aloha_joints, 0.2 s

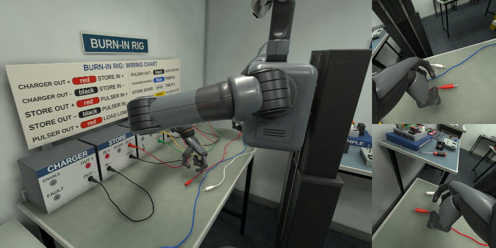R joints 59 124 -112 120 -92 72 30, 143 -499 47, 3 -35 -94, -95 29 -14, 12, tips 18 26 107, 26 67 109, 6 44 75, -13 40 66. L joints 75 28 -93 94 -77 90 82, 308 22 48, 14 31 -94, 99 -5 14, 13, tips 17 -26 107, 26 -67 109, 6 -44 75, -13 -41 66. Torso joints 672. Base. Camera 130 707 495, 27 -90 -33, -96 -29 0
[1.311, 0.496, -1.618, 1.633, -1.337, 1.575, 1.437, 0.13, 0.017, -0.026, 0.107, 0.026, -0.067, 0.109, 0.006, -0.044, 0.075, -0.013, -0.041, 0.066, 1.035, 2.160, -1.951, 2.100, -1.608, 1.255, 0.516, 0.13, 0.018, 0.026, 0.107, 0.026, 0.067, 0.109, 0.006, 0.044, 0.075, -0.013, 0.040, 0.066, 0.672, 0.000, 0.000, 0.000]

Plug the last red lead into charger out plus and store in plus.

[1.308, 0.500, -1.622, 1.632, -1.342, 1.574, 1.428, 0.13, 0.017, -0.026, 0.107, 0.025, -0.067, 0.109, 0.006, -0.044, 0.074, -0.013, -0.041, 0.066, 1.032, 2.152, -1.954, 2.091, -1.607, 1.247, 0.514, 0.13, 0.018, 0.026, 0.107, 0.026, 0.067, 0.109, 0.006, 0.044, 0.075, -0.013, 0.040, 0.066, 0.672, 0.000, 0.000, 0.000]
